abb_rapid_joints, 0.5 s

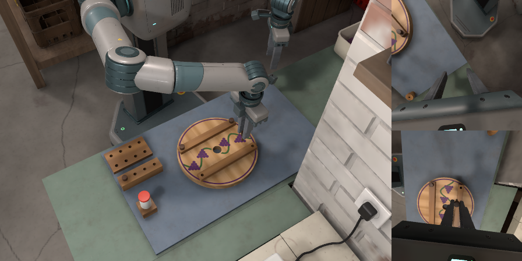R joints 107 23 -111 89 -73 77 -19, 649 -107 928, -1 0 -100, 99 -17 -1, 16. L joints 108 45 -104 126 -81 81 -48, 485 200 934, 0 0 -100, -80 59 0, 61. Torso joints 631. Base. Camera 1108 -698 1966, -44 37 -81, 65 76 -1
T_ROB_R: MoveAbsJ [107.3,23.3,-110.8,89.3,-73.2,77.4,-19.3], vmax, fine, tool0;
T_ROB_R: g_MoveTo 16.1;
T_ROB_L: MoveAbsJ [108.0,45.0,-104.3,125.8,-80.6,81.5,-48.0], vmax, fine, tool0;
T_ROB_L: g_MoveTo 60.9;
Set_torso [631.2];
Set_base [0.0,0.0,0.0];

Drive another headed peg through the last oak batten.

T_ROB_R: MoveAbsJ [103.4,17.8,-111.8,83.6,-74.8,74.3,-19.1], vmax, fine, tool0;
T_ROB_R: g_MoveTo 7.8;
T_ROB_L: MoveAbsJ [107.9,45.1,-104.3,125.8,-80.7,81.4,-48.0], vmax, fine, tool0;
